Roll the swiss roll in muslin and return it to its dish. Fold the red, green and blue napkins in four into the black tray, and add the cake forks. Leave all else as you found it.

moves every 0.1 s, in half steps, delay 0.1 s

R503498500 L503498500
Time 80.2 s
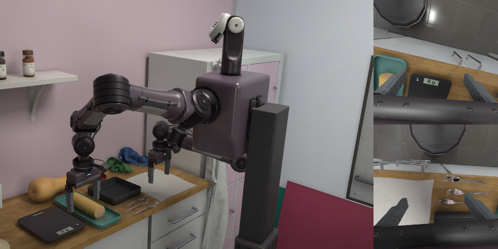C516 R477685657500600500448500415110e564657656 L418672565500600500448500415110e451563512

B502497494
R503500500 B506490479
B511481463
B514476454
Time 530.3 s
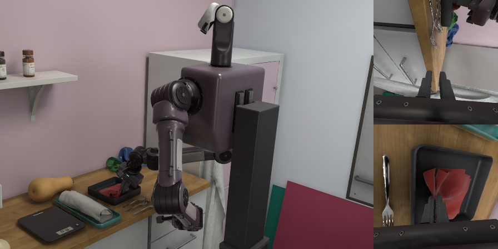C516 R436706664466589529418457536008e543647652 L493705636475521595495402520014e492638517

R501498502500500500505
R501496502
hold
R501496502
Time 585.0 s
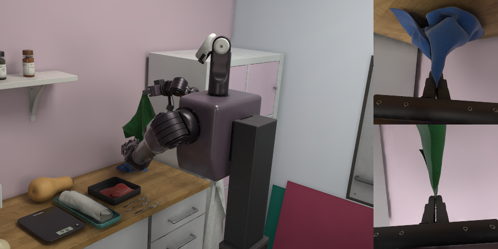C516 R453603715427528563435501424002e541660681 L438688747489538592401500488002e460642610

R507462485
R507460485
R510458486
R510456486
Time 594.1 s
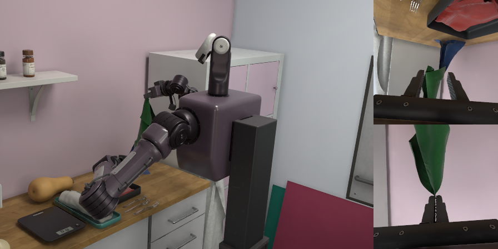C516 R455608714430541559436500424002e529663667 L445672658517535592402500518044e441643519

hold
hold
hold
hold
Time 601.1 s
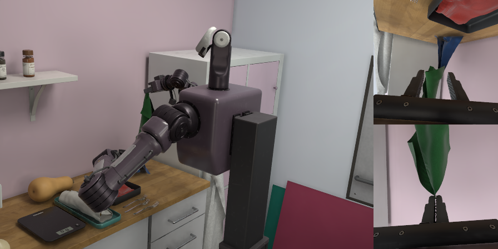C516 R455600714430541559435500424002e529657667 L445665658517534592402500518044e440638519

R503476500e506474505 L503476500e501476504
R503492500e503490505
Re501500504
hold
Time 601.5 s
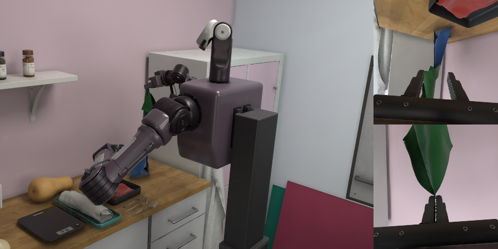C516 R455596714430541559435500424002e530651667 L445661658517535592402500518044e441632519

hold
hold
hold
L506498501
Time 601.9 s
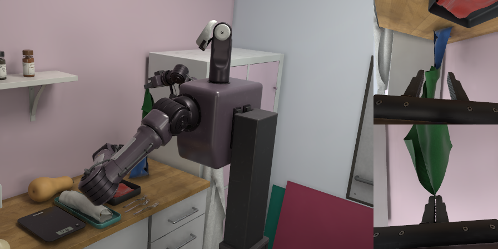C516 R455596714430541559436500424002e530652667 L445661658517535592402500518044e441632519

L508498504503498500500
L511500509506496501500
L516502513504494499500
L519502516507492500500
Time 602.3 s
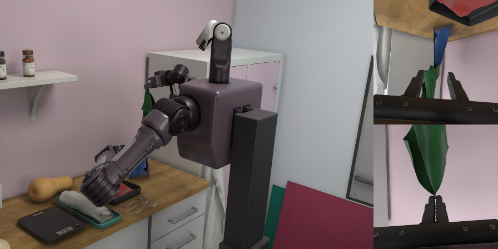C516 R455596714430541559436500424002e530652667 L446662660515532593401500516044e442633519

L524502520507490500500
L526504523509490499500
L527502525510488500500
L527506525510486500500
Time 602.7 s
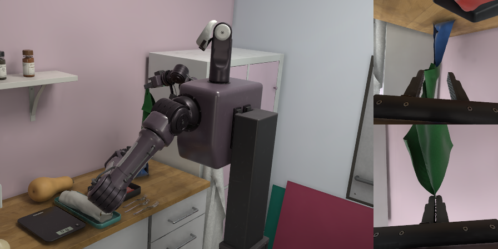C516 R455596714430541559436500424002e529652667 L452663666507526596400500507044e448641522

L528504527512486499500
L530506528513488501500
L530504528511488502500
L527504528510486500500
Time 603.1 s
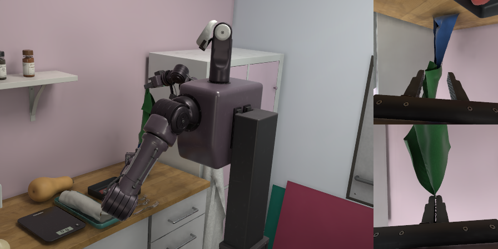C516 R455596714430541559436500424002e529652667 L457664671498518598400499498044e455648526

L526504526512486499500
L526502526511488502500
L523504523508488501500
L522504524510488500500
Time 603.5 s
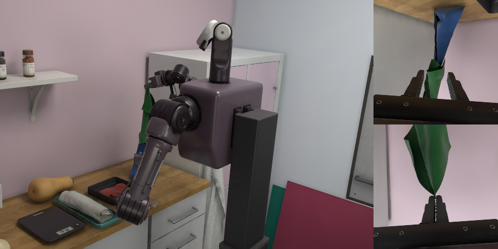C516 R455596715430541559436500424002e529652667 L462665677488510599401499488044e464655532

L518504526511488502500
L516506530510486503500
L515504531510486503500
L516504533511486502500
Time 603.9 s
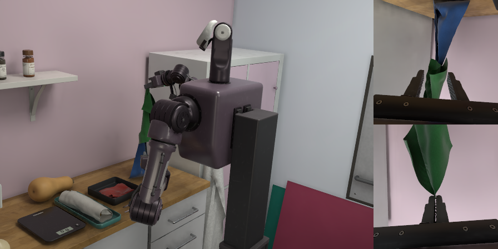C516 R455596715430541559436500424002e530652667 L466666684478502598402499479044e473660539

L512506535511486502500
L512506535510486503500
L511504534510486503500
L510504532510488503500
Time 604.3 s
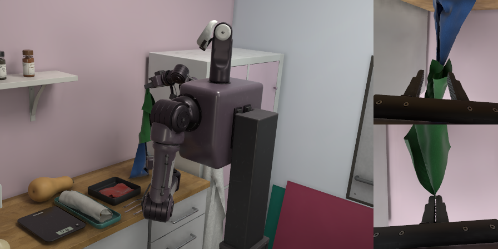C516 R455596715430541559435500424002e530652667 L469668693467493594406499467044e485663553

L510504528510488503500
L507502524507490503500
L507502520506492501500
L504500512504494502500
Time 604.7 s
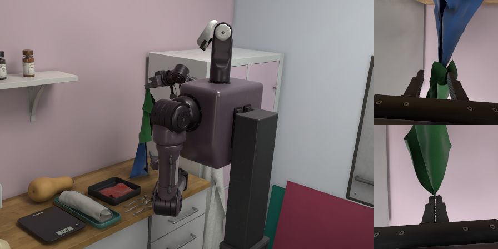C516 R455596715430541559435500424002e529652667 L470669699461487591408499460044e489663560

L502500506503496500500
L501498502
hold
hold
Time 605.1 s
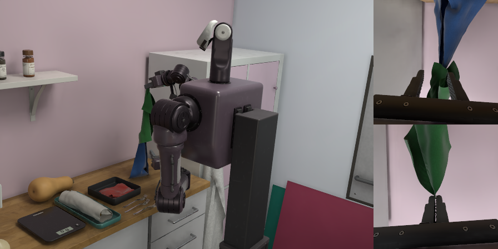C516 R455596715430541559436500424002e529652667 L470669701458486590409500458044e492663564

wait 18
L498498494
hold
hold
hold
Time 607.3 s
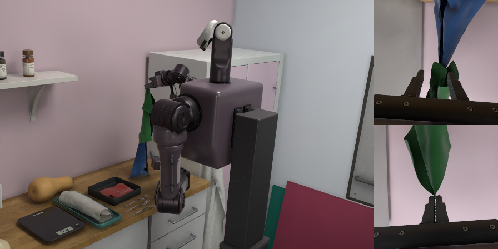C516 R455596715430541559436500424002e529652667 L470669700458486590409500458044e492663563

R501498494
R501498494500502500500
R501500494
R503502493500502500500 L501500494500498500500
R503502490500502500500
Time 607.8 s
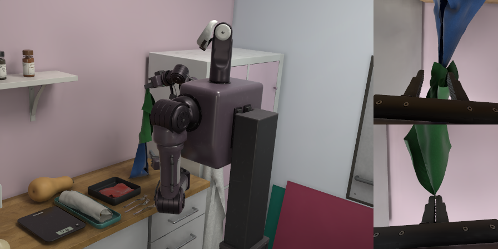C516 R455596714431541560435500424002e530652668 L470669700458486590409500458044e492663563

R502502489500504500500 L503500493
R499502488500506500500 L503500493500498500500
R501502487 L501502492
R502502489500504500500 L501502492500498500500
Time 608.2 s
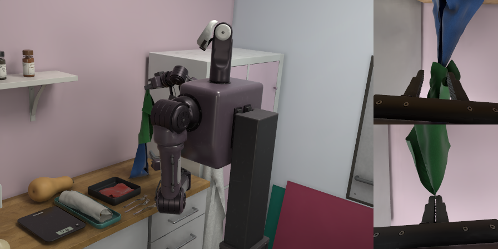C516 R455597713433541562432500426002e534651672 L470669699457486589410500457044e493663563

R501504487500506500500 L501500492500498500500
R501504484500506500500 L503500490500496500500
R501504484500506500500 L503500490
R501504484500506500500 L503502490500498500500
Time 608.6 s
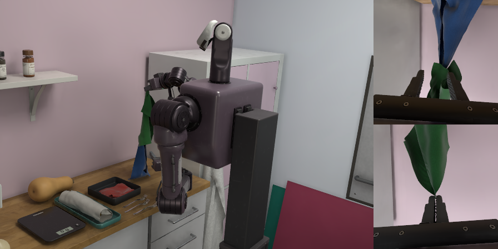C516 R455599711435541564430500429002e537650677 L471670698455486588411500455044e494663563

R501504484500506500500 L501502492500498500497
R501504484500508500500 L501502492500496500500
R501504484500508500500 L503500490
R502504486500506500500 L503500490500498500500
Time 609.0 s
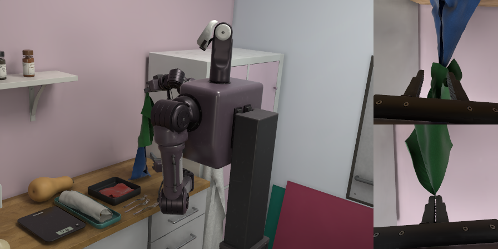C516 R456600708439541568426500433002e539648682 L471671697453487587412500453044e495663562

R501504484500506500500 L500502490500496500500
R501504484500506500500 L501502492
R502504486500506500500 L501500492500498500500
R502502486500506500500 L501500492499498498500
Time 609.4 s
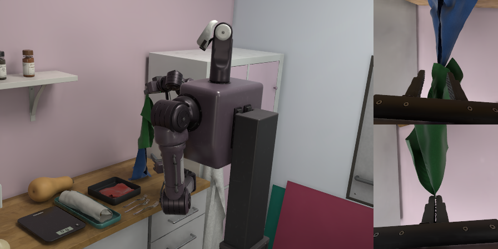C516 R456601705442541571422500437002e540646686 L472671695451487586413499451041e497662561

R501502487500504500500 L501500492
R502502489500504500500 L501500492500498500500
R502502489500504500500
R500502490500504500500 L501500494500498500500
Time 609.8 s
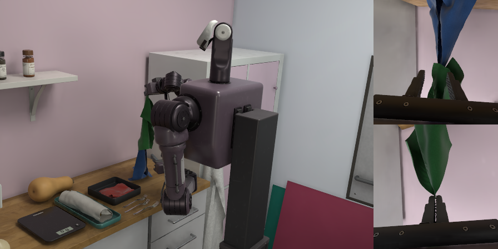C516 R456602704445541573420500440002e540645687 L472672694450488586414500450041e498662561

R500502493 L501500494
R500500493500502500500
hold
hold
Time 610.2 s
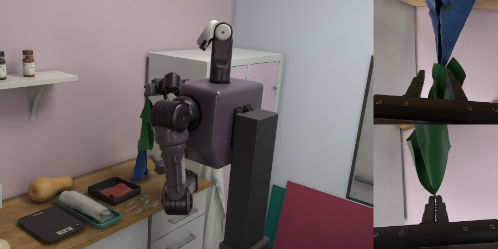C516 R456603702446541574419500441002e539644688 L472672694449488585414500449041e498662561

hold
hold
hold
hold
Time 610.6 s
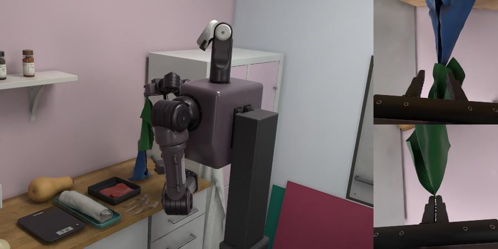C516 R456603702447541574419500442002e539644688 L472672694449488585414500449041e498662561

hold
hold
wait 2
L502500496
hold
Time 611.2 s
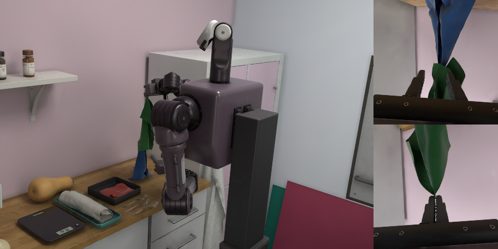C516 R456603702447541574419500442002e539644688 L472672694449488585414500449041e498662561

L500498497
hold
hold
hold
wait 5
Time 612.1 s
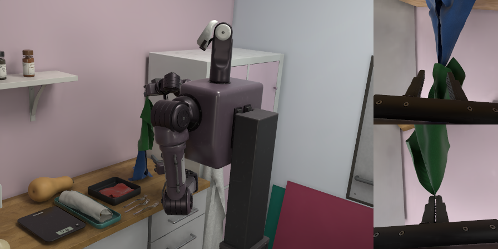C516 R456603702447541574419500442002e539644688 L472672694449488585414500449041e498662561

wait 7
R500498493e496500498
Re496500498
hold
hold
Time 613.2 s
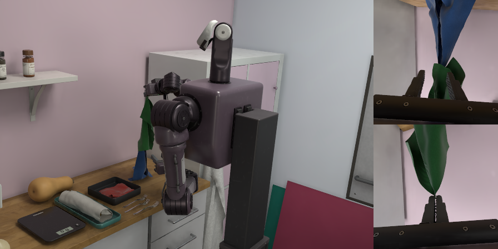C516 R456603702446541574419499442002e539644688 L472672694449488585414500449041e498662561

hold
hold
hold
hold
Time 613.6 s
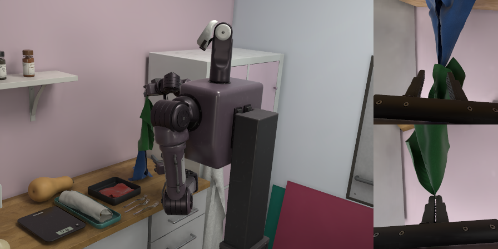C516 R456603702447541574419500442002e539644688 L472672694449488585414500449041e498662561

hold
hold
hold
hold
hold
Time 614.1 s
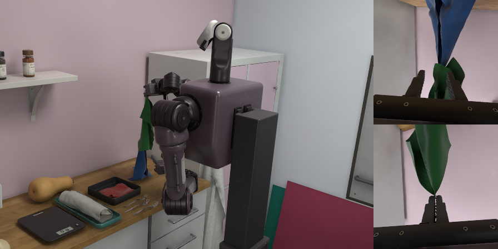C516 R456603702447541574419500442002e539644688 L472672694449488585414500449041e498662561

hold
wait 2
L497498500
L496498505
L492496510
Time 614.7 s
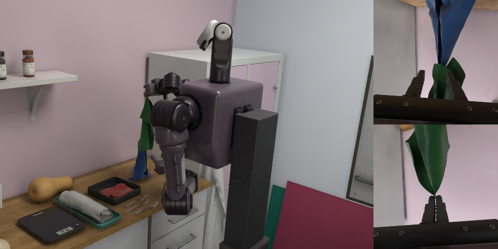C516 R456603702447541574419500442002e539644688 L472672694449488585414500449041e498662561

L490496514e486500522
L492496510e469500522
Le457502518
Le451500517
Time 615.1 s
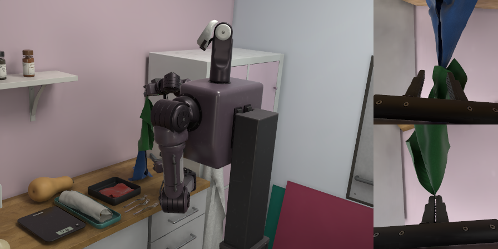C516 R456603702447541574419500442002e539644688 L470671697449488585414500449041e495662564

R499498496 Le451498520
Le453496523
L496498505e467494526
L487496516e484494526
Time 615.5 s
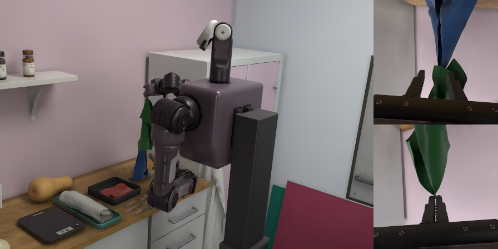C516 R456603702447541574419500442002e539644688 L470672697449488585414500449041e484662568

L484496523e494496526
L486494525
L484492523
L485494518
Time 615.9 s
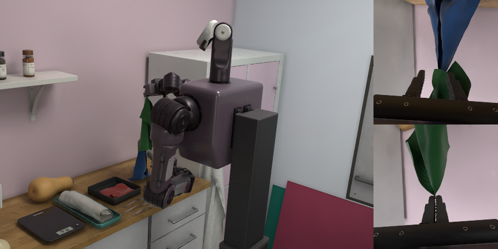C516 R456603702447541574419500442002e539644688 L466671703449488585414500449041e481661574

L487494516
L489494515
L489494512
L489494512
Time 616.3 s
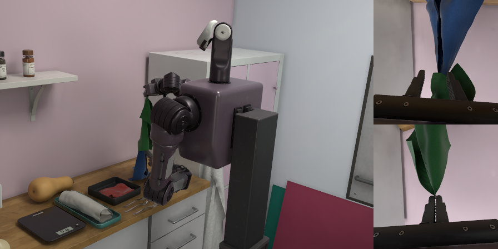C516 R456603702447541574419500442002e539644688 L464670706449488585414500449041e481660577

L491492511
L492494510
L493496507
L495496503e490494514
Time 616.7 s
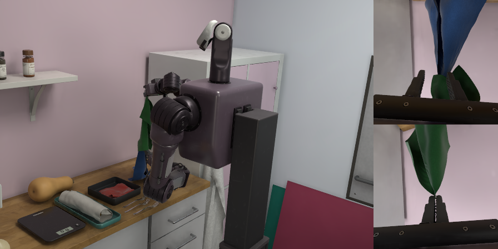C516 R456603702447541574419500442002e539644688 L462669710449488585414500449041e481659579

L497496500e488494511
Le495498506
hold
L502498496500500500495
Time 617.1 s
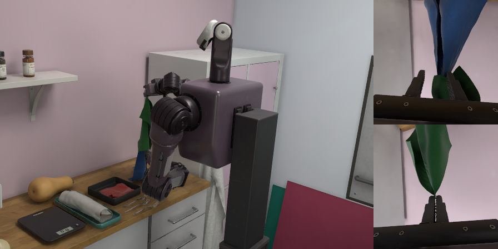C516 R456603702447541574419500442002e539644688 L461669711449488585414500449041e479658581

hold
L499498496
hold
L500498497500500500495
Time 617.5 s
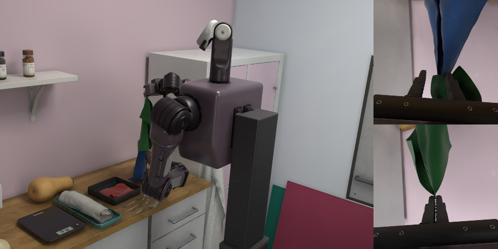C516 R456603702447541574419500442002e539644688 L461669710449488585414500449036e479658581

L500498497
L498498497500500500495
hold
L498498494501500502496
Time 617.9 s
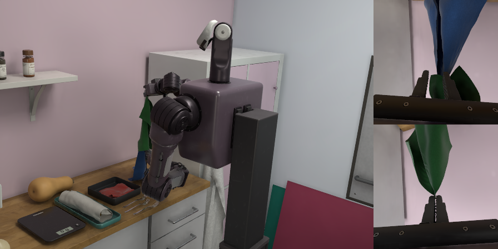C516 R456603702447541574419500442002e539644688 L461669710449488585414500449026e479658580

L498498494
L497498495500500500493
hold
L498498497502500499496
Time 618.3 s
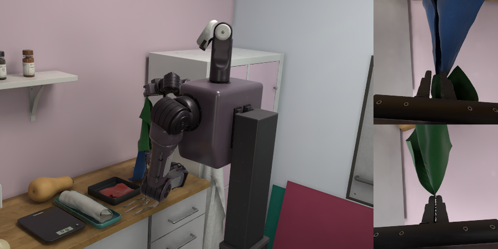C516 R456603702447541574419500442002e539644688 L460669710449488585414499449015e478658580

L498498494
L498498494500500500496
hold
L498498497500500500497
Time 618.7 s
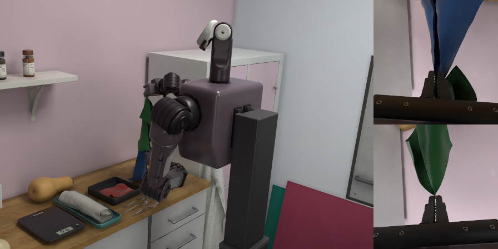C516 R456603702447541574419500442002e539644688 L459669710449488585414500449005e478658580

hold
hold
L499498496
hold
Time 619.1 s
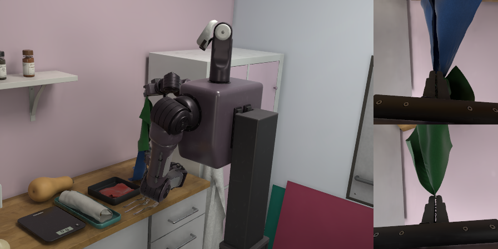C516 R456603702447541574419500442002e539644688 L459669710449488585414500449002e478658580

L499498496500500500504
hold
hold
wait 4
Le493496507
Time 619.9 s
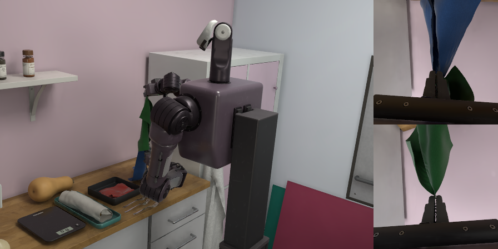C516 R456603702447541574419500442002e539644688 L459669709449488585414500449002e478659579

Le474490516
L500498497e460484523
Le456480528
Le457478530
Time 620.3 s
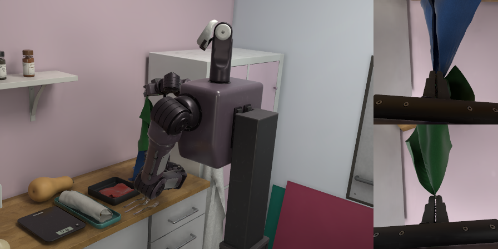C516 R456603702447541574419500442002e539644688 L459669709449488585414500449002e473657582

Le460476530
Le464474532
Le467470533
Le471468535
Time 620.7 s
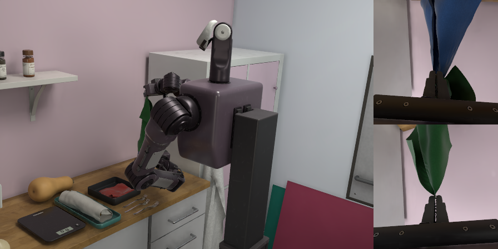C516 R456603702447541574419500442002e539644688 L459669709449488585414500449002e464651588

Le474468536
Le478468535
Le484474526
R500498497 L503496493
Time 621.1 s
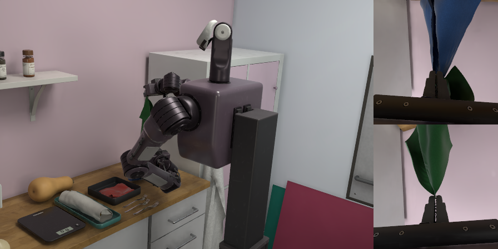C516 R456603702447541574419500442002e539644688 L459669709449488585414499449002e458644595

R500498500 L506496488
R498498504500498500500 L511496485499500498500
R497500507500496500500 L515494482497502500500
R496500508501496502500 L517492479496504498500
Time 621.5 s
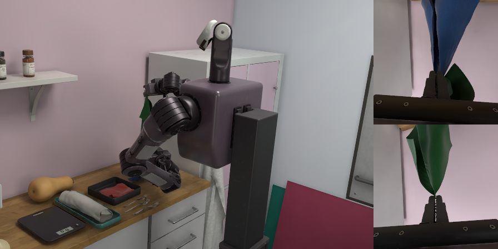C516 R455603704445541573420500440002e540644687 L461668707450489586414499449002e455643595

R495500511503496500500 L517492476e483494493
R495500513502494499500 L519492475496502498500
R496502515500494500500 L520490473496504498500
R495502513500494500500 L519490472496504498500
